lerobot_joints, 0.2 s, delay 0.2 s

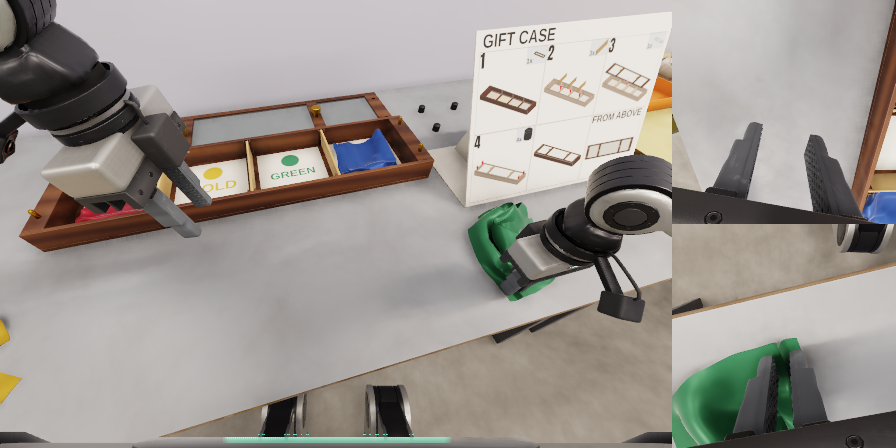R joints 92 79 -110 134 77 -77 42, 298 -287 13, 1 0 -100, -26 97 0, 12. L joints 111 61 -93 133 108 -84 -17, 317 168 172, 5 -17 -98, 100 1 5, 36. Torso joints 323. Base. Head 0 52. Camera 115 0 408, 61 0 -79, 0 -100 0
{"right_j1.pos": 91.8, "right_j2.pos": 78.7, "right_j3.pos": -109.9, "right_j4.pos": 134.0, "right_j5.pos": 77.1, "right_j6.pos": -76.5, "right_j7.pos": 41.7, "right_grip.pos": 11, "left_j1.pos": 110.6, "left_j2.pos": 60.6, "left_j3.pos": -93.5, "left_j4.pos": 133.0, "left_j5.pos": 107.7, "left_j6.pos": -83.5, "left_j7.pos": -17.0, "left_grip.pos": 32, "t1.pos": 322.6, "forward.pos": 0.0, "left.pos": 0.0, "turn_left.pos": 0.0, "pan.pos": 0.0, "tilt.pos": 52.1}

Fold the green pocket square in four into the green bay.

{"right_j1.pos": 91.6, "right_j2.pos": 78.6, "right_j3.pos": -110.0, "right_j4.pos": 133.6, "right_j5.pos": 77.4, "right_j6.pos": -76.5, "right_j7.pos": 41.4, "right_grip.pos": 4, "left_j1.pos": 110.6, "left_j2.pos": 60.5, "left_j3.pos": -93.5, "left_j4.pos": 133.0, "left_j5.pos": 107.7, "left_j6.pos": -83.6, "left_j7.pos": -17.0, "left_grip.pos": 32, "t1.pos": 322.4, "forward.pos": -0.2, "left.pos": 0.0, "turn_left.pos": 0.0, "pan.pos": 0.0, "tilt.pos": 52.1}
